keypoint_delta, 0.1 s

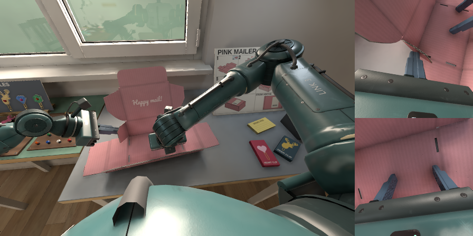R -42 413 274, -11 90 42, 97 0 25, 80. L -235 370 304, 58 69 44, 43 19 -88, 0. Base. Head -15 45. Camera 431, 0 70 71, 100 0 0

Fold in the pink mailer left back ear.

R500513502498502496507501497 L533502494495498509494497509 B500500500
